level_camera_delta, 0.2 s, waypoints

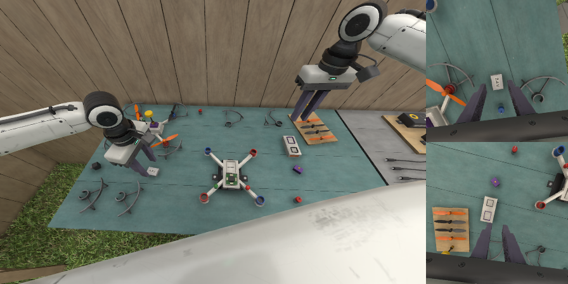R 301 345 365, 0 100 -1, -100 0 -4, 25. L -231 460 234, 0 100 0, -20 0 -98, 50. Base. Camera 514, 0 80 60, 100 0 0

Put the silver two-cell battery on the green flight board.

R502507501501499499500 L500500500500499500500 B500500500
